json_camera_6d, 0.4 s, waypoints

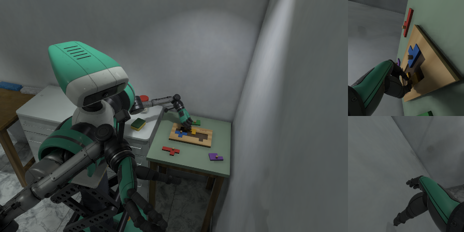R -10 178 502, 91 41 -4, -26 50 -83, 96, tips 15 -12 123, 21 106 124, 4 106 125, -13 107 122, -28 104 102. L 112 80 1660, 60 66 44, 3 -57 82, 3, tips 15 -34 124, 16 -58 125, 7 -45 63, -10 -43 56, -22 -42 51. Base. Camera 1097, 8 -79 -61
{"right": {"position": [-0.010, 0.178, 0.502], "rotation": [0.324, -0.761, -0.562, -0.260, 0.499, -0.827], "gripper": 0.096, "thumb": [0.015, -0.012, 0.123], "index": [0.021, 0.106, 0.124], "middle": [0.004, 0.106, 0.125], "ring": [-0.013, 0.107, 0.122], "little": [-0.028, 0.104, 0.102]}, "left": {"position": [0.112, 0.080, 1.660], "rotation": [-0.796, 0.484, 0.363, 0.029, -0.569, 0.822], "gripper": 0.003, "thumb": [0.015, -0.034, 0.124], "index": [0.016, -0.058, 0.125], "middle": [0.007, -0.045, 0.063], "ring": [-0.010, -0.043, 0.056], "little": [-0.022, -0.042, 0.051]}, "base": [0.000, 0.000, 0.000]}

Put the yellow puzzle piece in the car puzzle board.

{"right": {"position": [-0.010, 0.178, 0.502], "rotation": [0.324, -0.761, -0.562, -0.260, 0.499, -0.827], "gripper": 0.096, "thumb": [0.015, -0.012, 0.123], "index": [0.021, 0.106, 0.124], "middle": [0.004, 0.106, 0.125], "ring": [-0.013, 0.107, 0.122], "little": [-0.028, 0.104, 0.102]}, "left": {"position": [0.112, 0.078, 1.659], "rotation": [-0.797, 0.483, 0.364, 0.029, -0.570, 0.821], "gripper": 0.006, "thumb": [0.015, -0.031, 0.124], "index": [0.016, -0.061, 0.125], "middle": [0.007, -0.045, 0.063], "ring": [-0.010, -0.044, 0.055], "little": [-0.022, -0.042, 0.051]}, "base": [0.000, 0.000, 0.000]}
